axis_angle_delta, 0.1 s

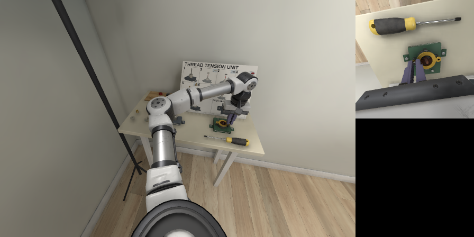R 719 -265 54, 0 0 -100, 10 99 0, 8. Base. Head 1 42. Camera 254 2 496, 74 2 -67, 2 -100 0

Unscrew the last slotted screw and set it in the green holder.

position: -0.1 0.0 0.0; rotation: 0.00 0.00 1.00 28.0; gripper: 0.0
base: 0.0 0.0 0.0
